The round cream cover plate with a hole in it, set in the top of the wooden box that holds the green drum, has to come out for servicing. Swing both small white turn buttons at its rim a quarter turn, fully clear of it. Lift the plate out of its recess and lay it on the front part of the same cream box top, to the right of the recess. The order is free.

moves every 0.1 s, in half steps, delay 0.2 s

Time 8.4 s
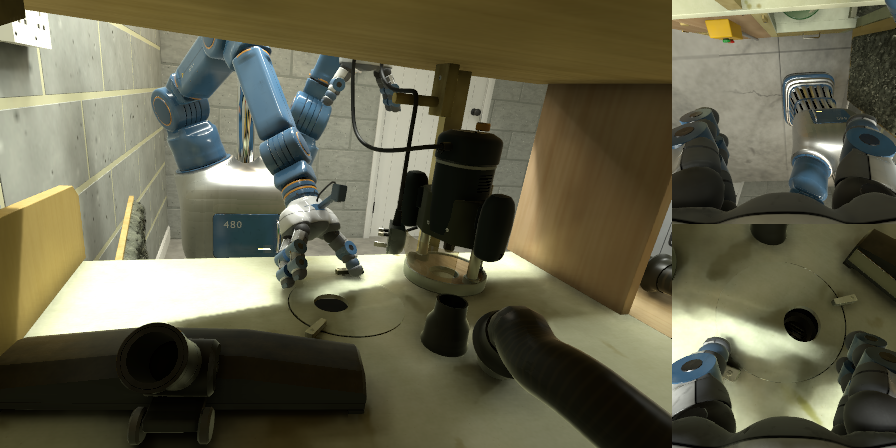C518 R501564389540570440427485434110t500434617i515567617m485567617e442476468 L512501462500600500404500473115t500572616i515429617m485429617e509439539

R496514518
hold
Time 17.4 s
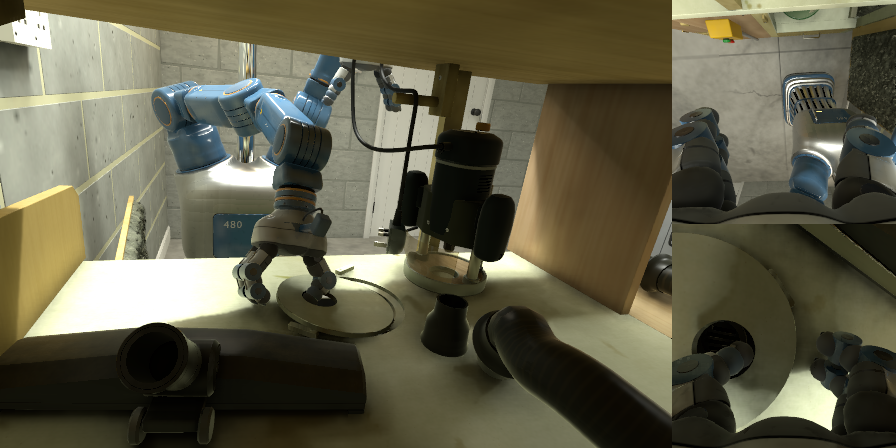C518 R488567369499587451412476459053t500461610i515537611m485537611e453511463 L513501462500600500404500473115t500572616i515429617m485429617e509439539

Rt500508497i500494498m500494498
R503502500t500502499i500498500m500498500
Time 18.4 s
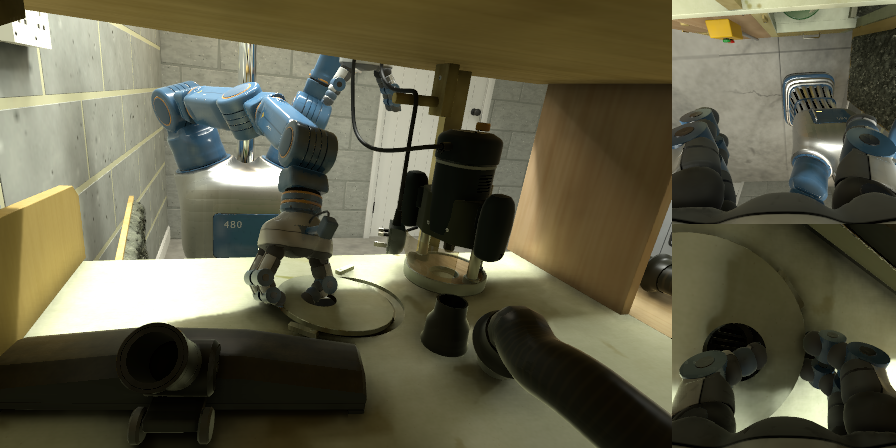C518 R490567369499587451412476459029t500474610i516526612m485525611e453512463 L513501462500600500404500473115t500572616i515429617m485429617e509439539

Rt500515488i499486490m500488492
Rt500515488i499485490m500488492
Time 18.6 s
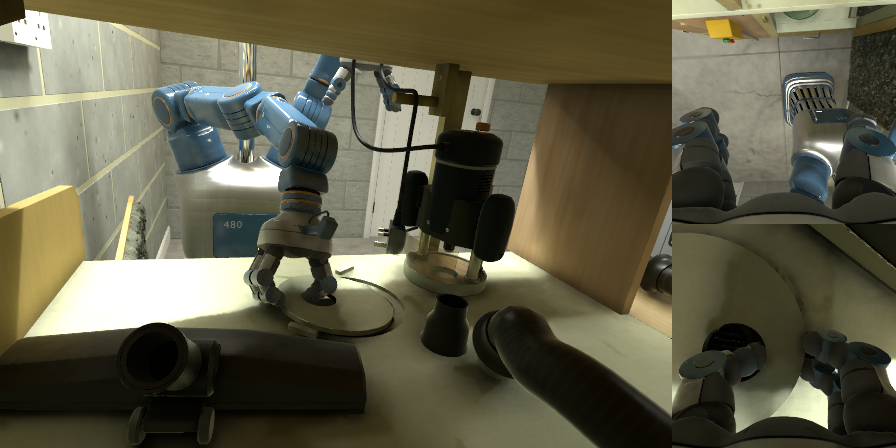C518 R490568369499587451412476459028t500475607i516526610m485524609e453512463 L513501462500600500404500473115t500572616i515429617m485429617e509439539

hold
hold
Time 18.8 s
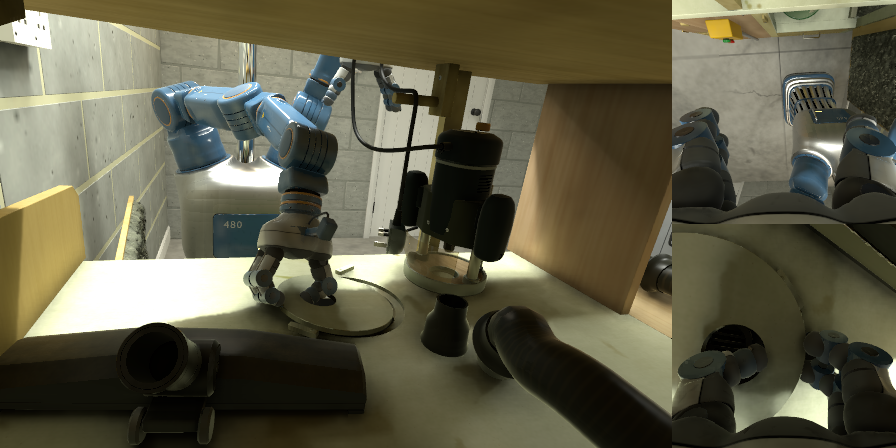C518 R490568369499587451412476459027t500475607i516526610m485524609e453513463 L513501462500600500404500473115t500572616i515429617m485429617e509439539

R498488501503498498500
R497478502504498495500
R496470501504498492500t500513491i498486491m501488493
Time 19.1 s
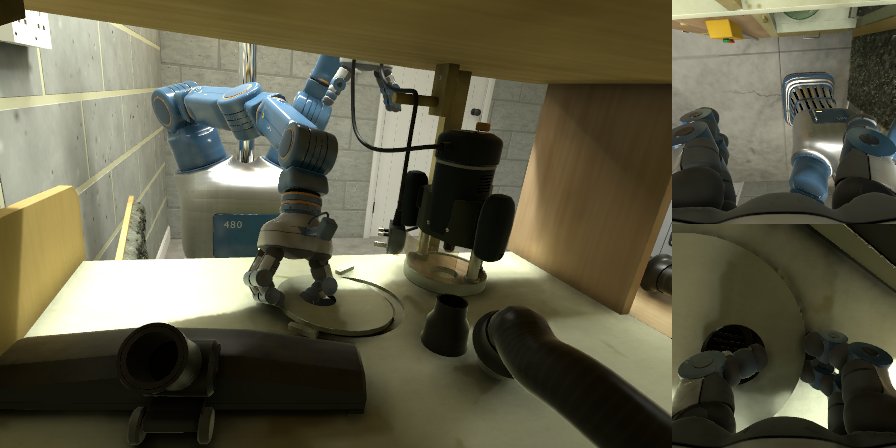C518 R489567369499588452412477459027t500476606i516526610m485525609e453512463 L513501462500600500404500473115t500572616i515429617m485429617e509439539

R494468502505500491500t500510493i498488492m500490494
R483470501t500511493e504470512
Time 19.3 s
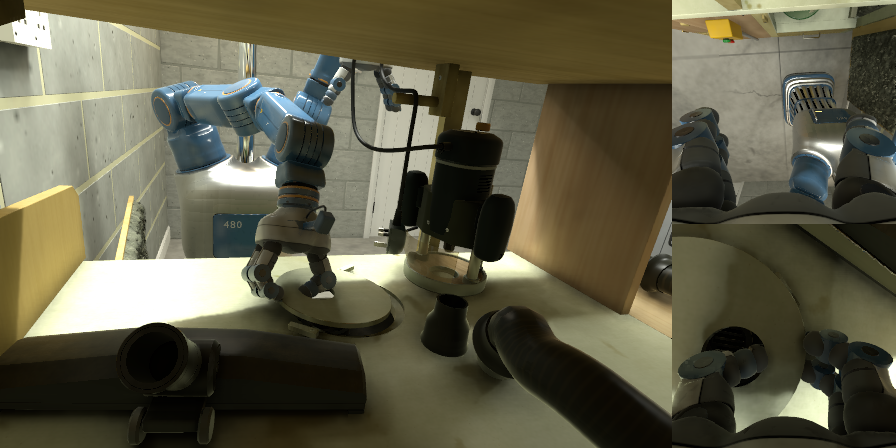C518 R489564369502588453412479458027t500476606i516526610m485525609e453509464 L513501462500600500404500473115t500572616i515429617m485429617e509439539

R469474499500500497500t500513491i498486491m500488493e511468517
R446478499t500514489i498485490m500487492
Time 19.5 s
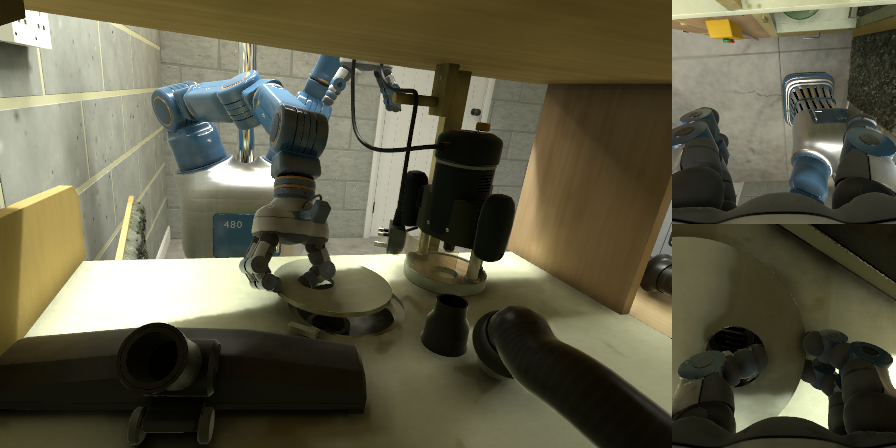C518 R487561369504589454411482458027t500475606i516526609m485525609e453505464 L513501462500600500404500473115t500572616i515429617m485429617e509439539

R421482503
R402486505t500516489i498483489m500485492
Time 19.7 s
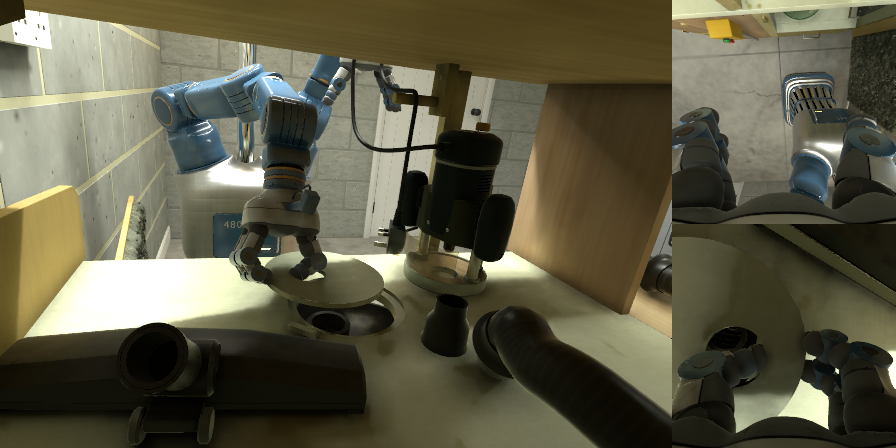C518 R482559369505589454411483458027t500475606i517526609m485525609e454501467 L513501462500600500404500473115t500572616i515429617m485429617e509439539

R390492504501500502500
R384500504e476450498
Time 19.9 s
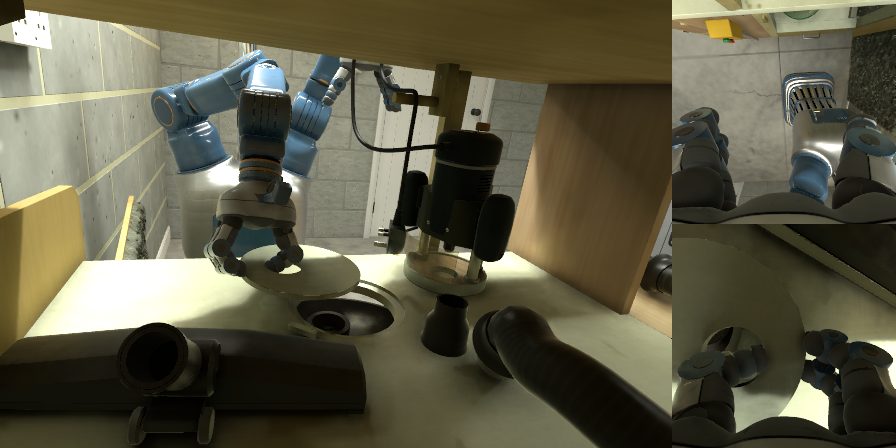C518 R471557369505589454411483458027t500476606i517526609m485525608e454493469 L513501462500600500404500473115t500572616i515429617m485429617e509439539

R387508504503500500500
R398516506
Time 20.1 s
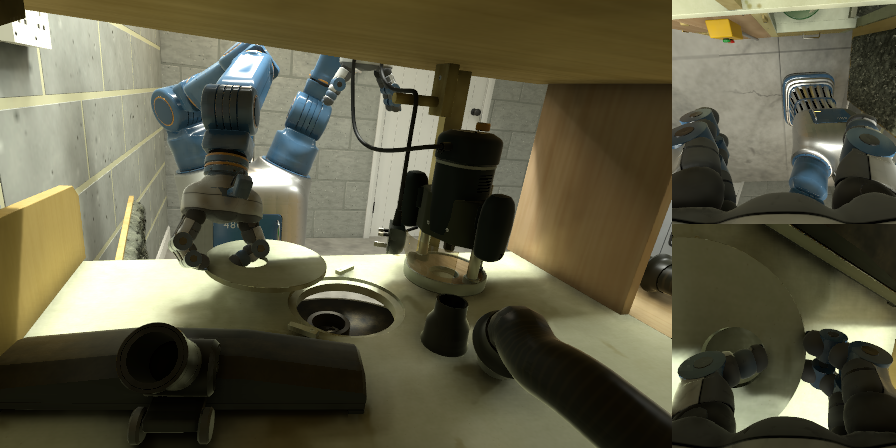C518 R458557370504589454411483458027t500476606i517525609m485525609e451487469 L513501462500600500404500473115t500572616i515429617m485429617e509439539

R412522505
R440526504
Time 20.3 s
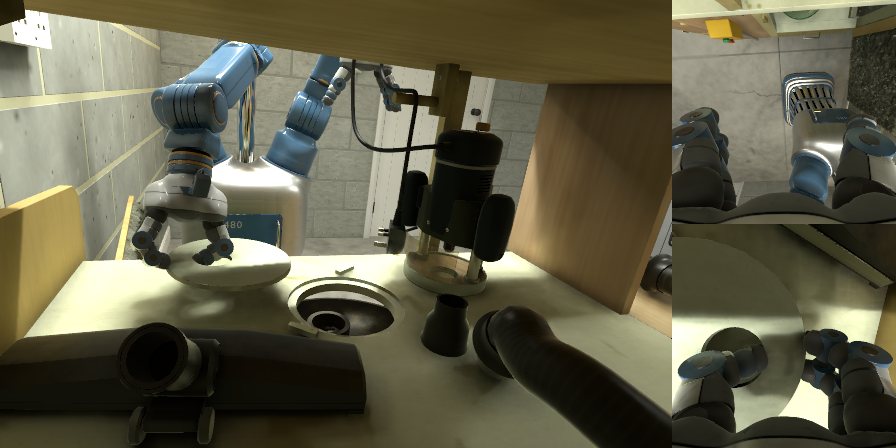C518 R446559370504589455411483457027t500476606i517525609m485525609e447483467 L513501462500600500404500473115t500572616i515429617m485429617e509439539

R466524501501502502500
R486520501499502506500t500515490i496484489
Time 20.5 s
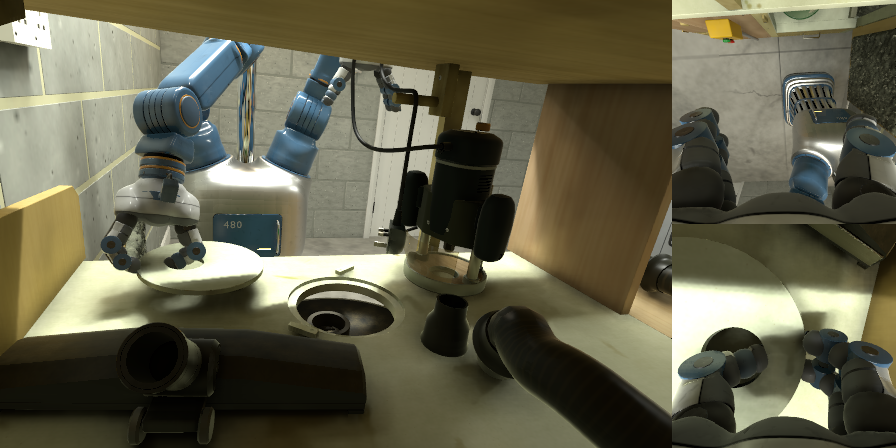C518 R439562371504589455411483457027t500476606i517525609m485525609e443481465 L513501462500600500404500473115t500572616i515429617m485429617e509439539

R496516501497500510500
R500512500496500508500
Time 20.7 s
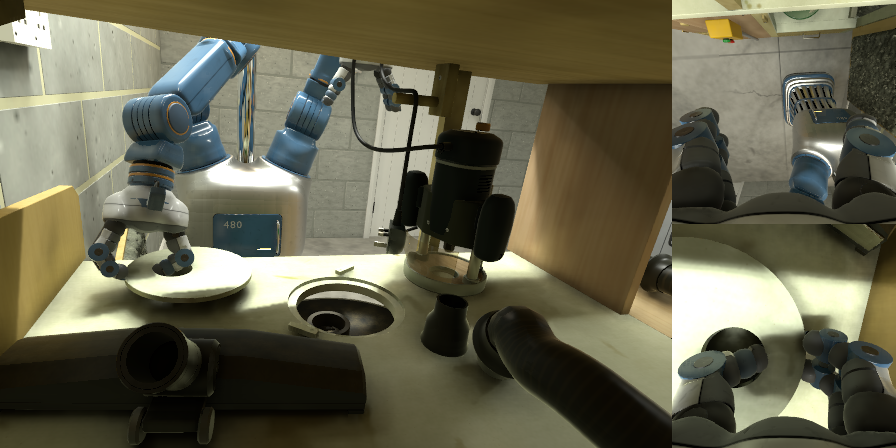C518 R437564371502589455411481458027t500476606i517525609m485525609e443482465 L513501462500600500404500473115t500572616i515429617m485429617e509439539

R500508500498500507500
hold
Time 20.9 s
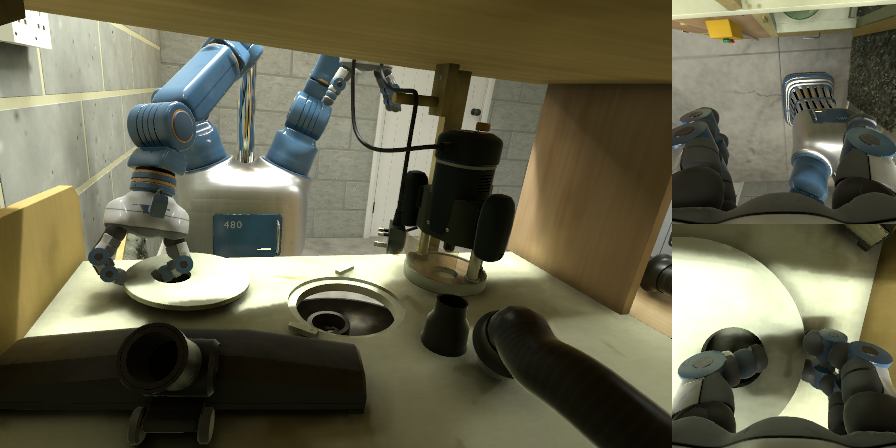C518 R437566371499589454412478458027t500476606i517525609m485525609e445484465 L513501462500600500404500473115t500572616i515429617m485429617e509439539

hold
R501500502t500512493i498487492m500489494
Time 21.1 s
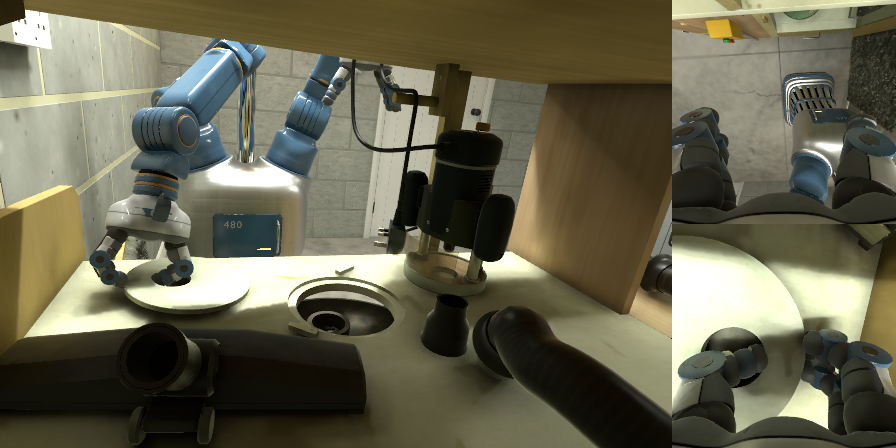C518 R437566371498588453412476458027t500476606i517525609m485525609e446485465 L513501462500600500404500473115t500572616i515429617m485429617e509439539

Rt500504498i499495498m500496498
Rt500499500i500501500m500500499
R500500500t500499500m500501500
Rt500498500i500502500m500501500
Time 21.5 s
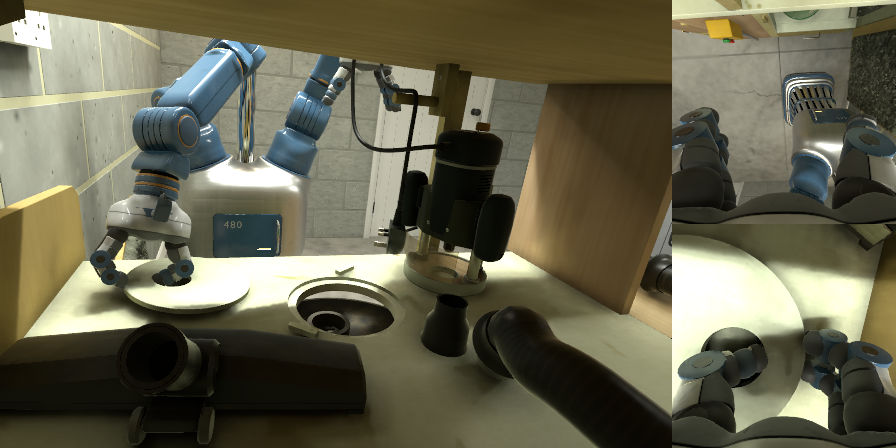C518 R437566371498588453412476458028t500475607i517526610m485526609e446485465 L513501462500600500404500473115t500572616i515429617m485429617e509439539

R498502501
Rt500498500i500503500m500501500
Rt500494501i499505500m500505500
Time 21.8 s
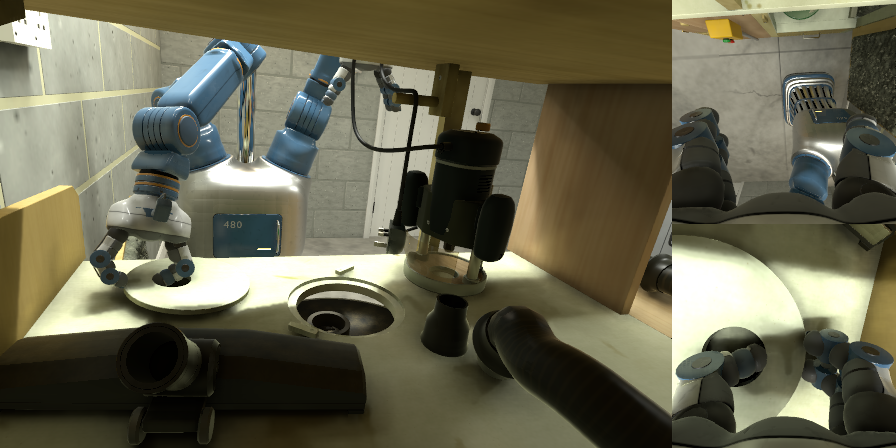C518 R437566371498588453412476458031t500474606i517527610m485527610e446485465 L513501462500600500404500473115t500572616i515429617m485429617e509439539

Rt500492501m500506499
Rt500491502m500504500
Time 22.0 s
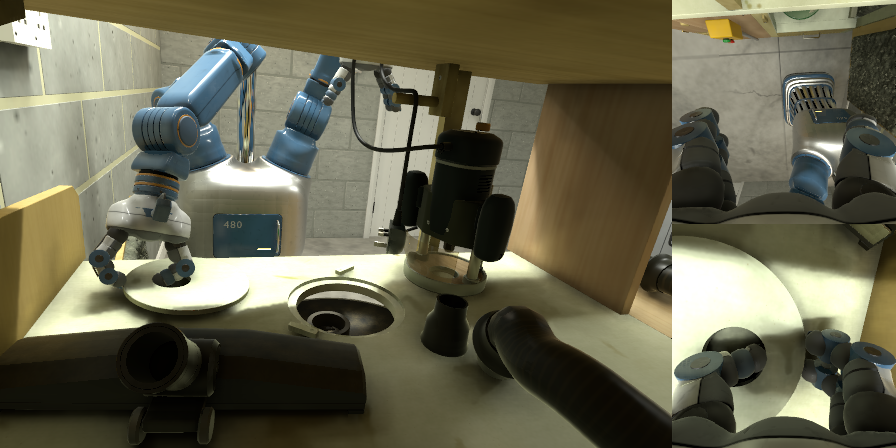C518 R437566371498588453412476458033t500473606i517528610m485528610e446485465 L513501462500600500404500473115t500572616i515429617m485429617e509439539

Rt500491502
Rt500492502
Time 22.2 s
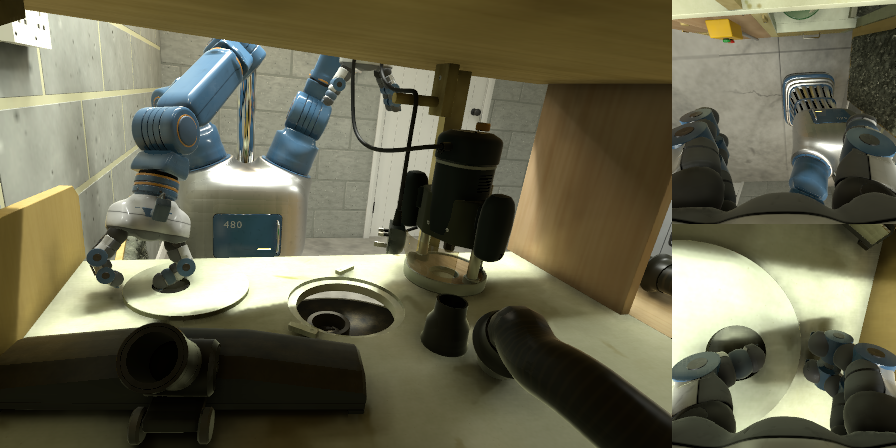C518 R437566371498588453412476458039t500470606i516531610m485531609e446485465 L513501462500600500404500473115t500572616i515429617m485429617e509439539

Rt500490502i499502500m500502500
hold
